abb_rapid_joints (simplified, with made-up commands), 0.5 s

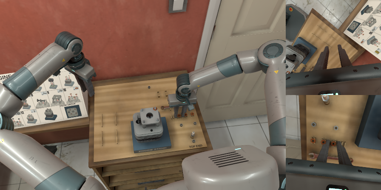R joints 107 18 -126 107 -82 57 81, 555 -69 31, 0 0 -100, 0 100 0, 27. L joints 119 53 -105 99 -72 96 2, 585 348 284, 0 0 -100, 69 73 0, 32. Torso joints 634. Base. Camera -5 151 1017, 59 -4 -81, -12 -99 -4
T_ROB_R: MoveAbsJ [106.9,17.9,-126.0,106.5,-81.5,56.6,80.7], v10, fine, tool0;
T_ROB_R: g_MoveTo 26.7;
T_ROB_L: MoveAbsJ [119.3,52.7,-104.9,99.4,-71.8,95.8,2.0], v10, fine, tool0;
T_ROB_L: g_MoveTo 32.1;
Set_torso [634.1];
Set_base [0.0,0.0,0.0];

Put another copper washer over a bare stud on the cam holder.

T_ROB_R: MoveAbsJ [108.4,18.1,-124.9,107.1,-79.8,57.9,80.3], v20, fine, tool0;
T_ROB_R: g_MoveTo 9.8;
Set_base [0.0,-0.1,0.0];
